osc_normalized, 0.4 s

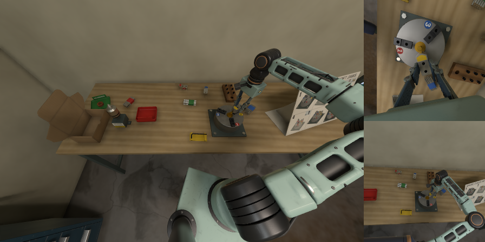R 523 -20 973, 0 -1 -100, 67 74 -1, 30. Base. Camera -13 157 1516, 52 17 -84, 31 -95 0

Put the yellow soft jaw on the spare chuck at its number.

[0.002, -0.003, -0.049, 0.000, 0.000, 0.000, 1.00, 0.000, 0.000, 0.000]
